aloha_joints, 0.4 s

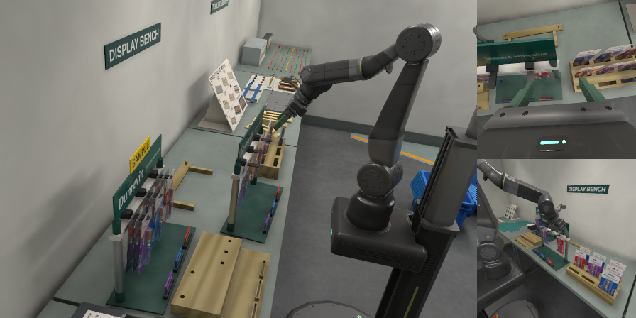R joints 27 7 105 21 40 -37, 433 -199 292, 54 -2 -84, -4 -100 -1, 91. Torso joints 524. Base. Camera 333 1250 880, 14 -87 -47, -97 -21 10
[0.468, 0.131, 1.825, 0.373, 0.690, -0.654, 0.83, 0.524, 0.000, 0.000, 0.000]

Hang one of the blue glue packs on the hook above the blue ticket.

[0.749, 0.265, 1.681, 0.536, 0.811, -1.021, 0.83, 0.524, 0.000, 0.000, 0.000]
